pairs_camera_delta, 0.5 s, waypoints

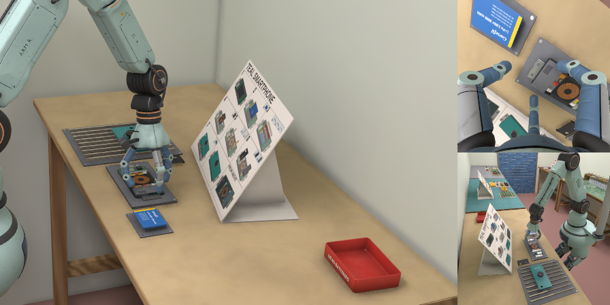R -187 71 1852, 2 97 25, -41 -22 88, 83, tips 0 -49 146, 43 25 146, -42 25 146. Base. Camera 907, 7 -90 -42

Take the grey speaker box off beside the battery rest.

position x=-1 y=+13 z=+6 rotation rx=-0.5 ry=+0.4 rz=+0.2 grip=-13 thumb thumb_x=+0 thumb_y=+9 thumb_z=+0 index index_x=-7 index_y=-5 index_z=+0 middle middle_x=+7 middle_y=-5 middle_z=+0
